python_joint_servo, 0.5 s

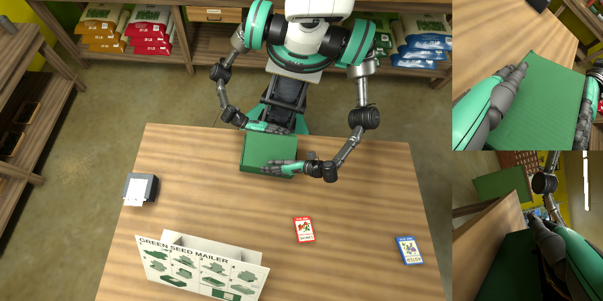R joints 31 30 -24 108 94 -68 -95, 477 -15 840, 41 57 -71, -46 81 38, 29, tips 57 104 74, 27 142 99, 4 153 102, -17 147 95, -39 127 80. L joints 65 28 -41 71 101 -88 22, 534 52 889, -72 -55 -43, -69 59 40, 30, tips 56 -104 74, 27 -143 97, 4 -154 100, -17 -146 97, -39 -123 85. Torso joints 179. Base. Camera 959 1 1778, -37 -17 -91, -35 94 -4
right.servo_j([0.540, 0.526, -0.420, 1.886, 1.636, -1.179, -1.663])
right.gripper.move(0.029)
right.move_thumb(0.057, 0.104, 0.074)
right.move_index(0.027, 0.142, 0.099)
right.move_middle(0.004, 0.153, 0.102)
right.move_ring(-0.017, 0.147, 0.095)
right.move_little(-0.039, 0.127, 0.080)
left.servo_j([1.136, 0.481, -0.710, 1.231, 1.764, -1.531, 0.392])
left.gripper.move(0.030)
left.move_thumb(0.056, -0.104, 0.074)
left.move_index(0.027, -0.143, 0.097)
left.move_middle(0.004, -0.154, 0.100)
left.move_ring(-0.017, -0.146, 0.097)
left.move_little(-0.039, -0.123, 0.085)
torso.move(0.179)
base.move(0.000, 0.000, 0.000)

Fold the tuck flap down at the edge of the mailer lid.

right.servo_j([0.552, 0.524, -0.426, 1.867, 1.636, -1.186, -1.644])
right.move_thumb(0.056, 0.104, 0.075)
right.move_index(0.027, 0.144, 0.096)
right.move_ring(-0.019, 0.143, 0.099)
right.move_little(-0.041, 0.118, 0.090)
left.servo_j([1.140, 0.475, -0.715, 1.219, 1.768, -1.545, 0.391])
left.gripper.move(0.027)
left.move_index(0.023, -0.140, 0.101)
left.move_middle(0.006, -0.150, 0.105)
left.move_ring(-0.018, -0.144, 0.098)
left.move_little(-0.040, -0.123, 0.085)
